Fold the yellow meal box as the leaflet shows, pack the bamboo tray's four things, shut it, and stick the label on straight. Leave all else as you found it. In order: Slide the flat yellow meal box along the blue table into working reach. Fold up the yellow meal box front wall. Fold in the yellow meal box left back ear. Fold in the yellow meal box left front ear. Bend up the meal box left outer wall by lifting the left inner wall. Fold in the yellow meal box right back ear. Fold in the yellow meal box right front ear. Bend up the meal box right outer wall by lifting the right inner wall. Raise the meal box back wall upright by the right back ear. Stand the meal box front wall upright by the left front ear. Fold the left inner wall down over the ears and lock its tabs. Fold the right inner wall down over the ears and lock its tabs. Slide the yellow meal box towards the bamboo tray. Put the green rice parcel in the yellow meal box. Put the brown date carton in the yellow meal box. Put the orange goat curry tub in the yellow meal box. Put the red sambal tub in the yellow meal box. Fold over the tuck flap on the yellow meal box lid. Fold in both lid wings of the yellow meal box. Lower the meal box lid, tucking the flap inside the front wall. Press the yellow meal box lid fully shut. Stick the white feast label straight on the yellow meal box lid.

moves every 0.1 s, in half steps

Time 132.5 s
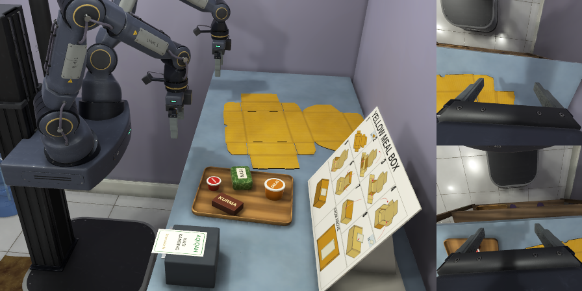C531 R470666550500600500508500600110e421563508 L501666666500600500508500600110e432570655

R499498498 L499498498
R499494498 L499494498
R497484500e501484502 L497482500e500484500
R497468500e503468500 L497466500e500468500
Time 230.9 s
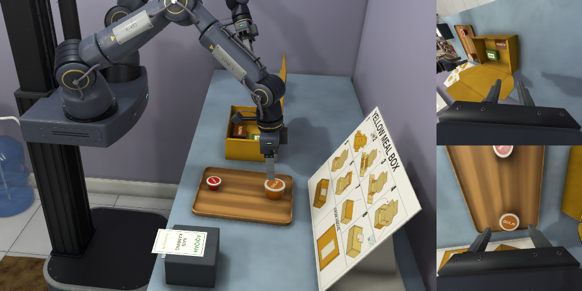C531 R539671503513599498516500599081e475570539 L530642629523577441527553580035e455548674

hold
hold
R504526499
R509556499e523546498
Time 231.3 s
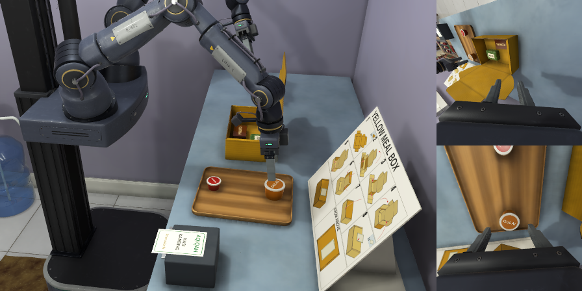C531 R539672503513599498516500599081e476572539 L530642630523577441527554580035e455548674

R510568497
R510564497499500498497
R508550497
R504536499
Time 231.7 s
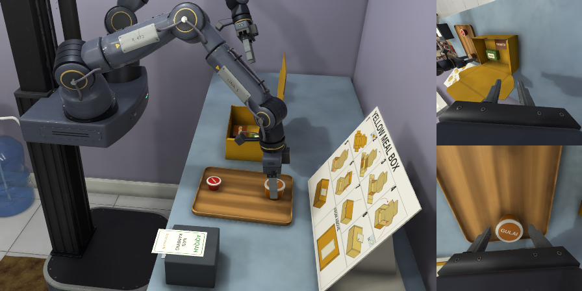C531 R542687502513599498516500599081e481582538 L530642629523577441527554580035e455548674

R500518500
R498504501500500500497
hold
R499498498502500499497
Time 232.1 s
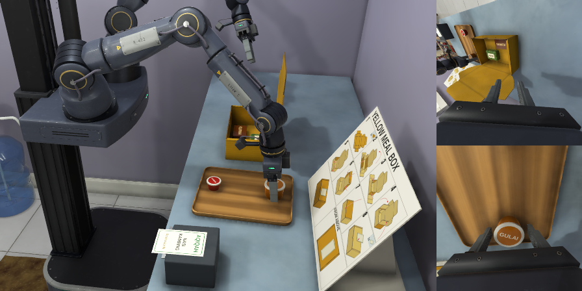C531 R542690503513599497516500599076e482584537 L530642630523577441527554580035e455548674

hold
R497498500500500500497
hold
R497498500500500500497
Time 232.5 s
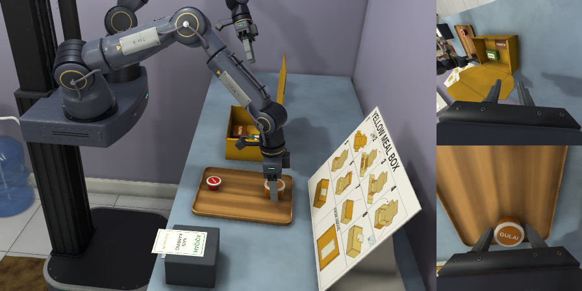C531 R542690502514599498516500599070e481584537 L530642630523577441527554580035e455548674

hold
R499498498500500500497
hold
R497500500500500500497
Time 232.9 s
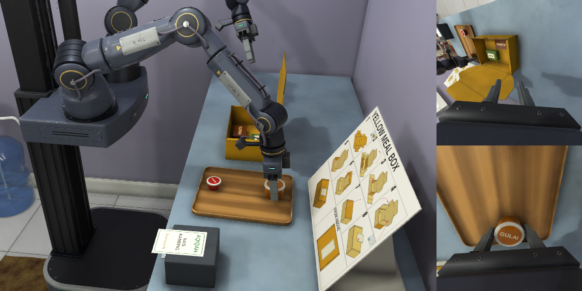C531 R542690502513599498516500599064e481584537 L530642630523577441527554580035e455548674

hold
R497498500500500500497
hold
R500498500500500500497
